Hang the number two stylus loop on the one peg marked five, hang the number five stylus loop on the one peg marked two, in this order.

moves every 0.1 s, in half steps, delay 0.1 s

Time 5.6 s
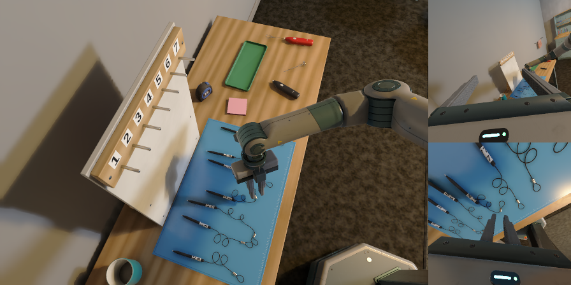C564 R525720308510595471594500533022e601644345 L533565130458507590588527539128e616625062

R507536492
R505530493
R504526495
R503520498
R503516498
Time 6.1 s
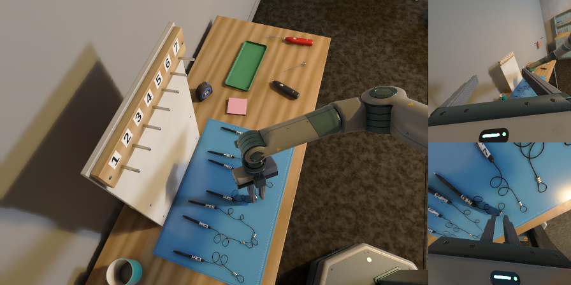C564 R526727307511595471594499533022e601647343 L533565130458507590588527539128e616625062

hold
hold
hold
R502498499500502500479
hold
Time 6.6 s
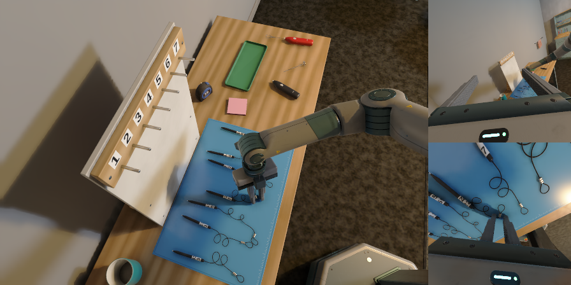C564 R526730307511595471594499533022e601648342 L533565130458507590588527539128e616625062

hold
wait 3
R503494501
R503488501
R500478500499498503500
R499470498499496503500
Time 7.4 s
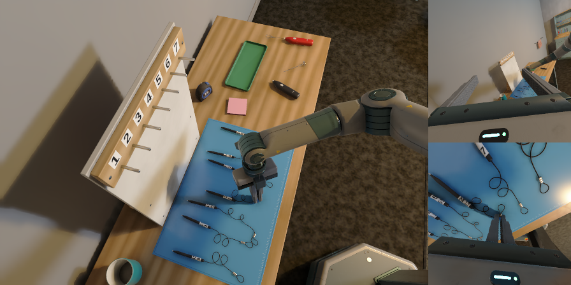C564 R526729307511595471595499532006e601648342 L533565130458507590588527539128e616625062

R496460500500490507500
R491452501501486509500
R485440502501482513500e497476515
R479432503502478515500e497474515
R474424503502478520500
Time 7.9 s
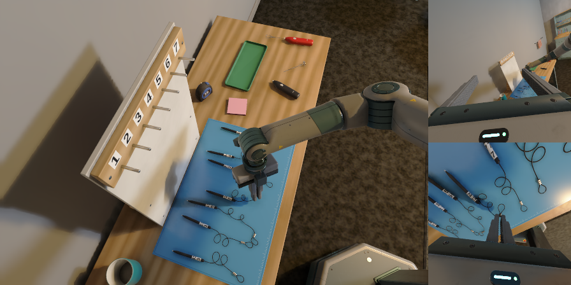C564 R524722307508596472592504538006e601644345 L533565130458507590588527539128e616625062

R468414505504478523500
R461406504505478525500
R456398504506478527500
R450392506508478526500
R446390506509478527500
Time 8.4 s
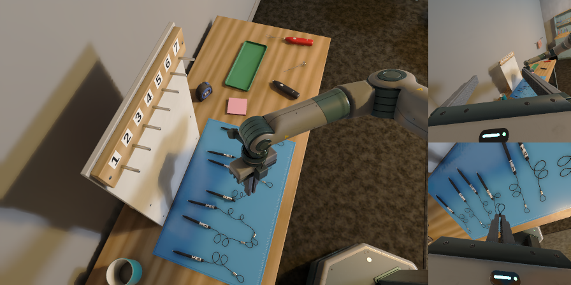C564 R517705308497597475584516552006e601637349 L533565130458507590588527539128e616625062

R441388506510480529500
R441388506511480531500
R444386507512480532500
R448384507514480531500
R453382506516482532500
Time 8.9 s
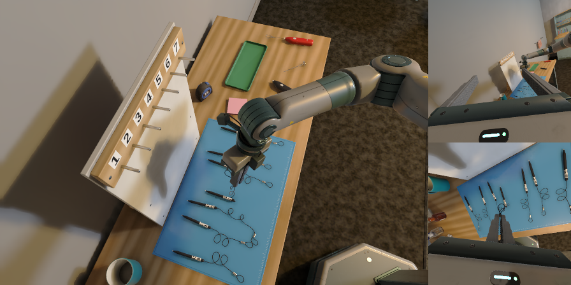C564 R506684309481596480571528565006e598629352 L533565130458507590588527539128e616625062

R459382505517482534500
R464382505519482533500
R469382506520484535500
R475382512522484534500
R479382516523484535500
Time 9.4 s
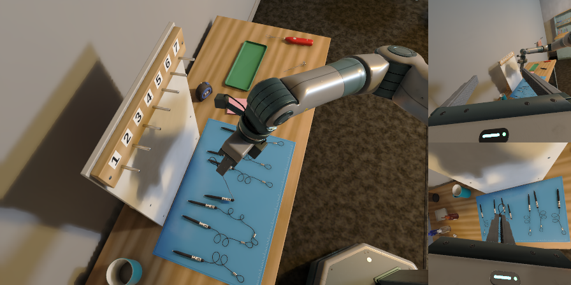C564 R497661311462592487555534577006e597623353 L533565130458507590588527539128e616625062

R484384525524484534500
R487386530525486536500
R487392538525488536500
R486398540528488537500
R486408543531490538500
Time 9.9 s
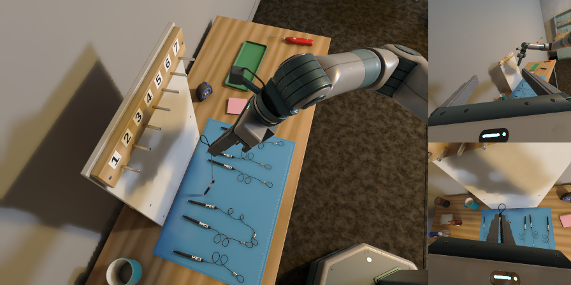C564 R493638315442581496538532587006e598624354 L533565130458507590588527539128e616625062

R486416543533490537500
R484428544533492537500
R483438542534492538500e528526496
R483450542534494538500
R485460539535496537500
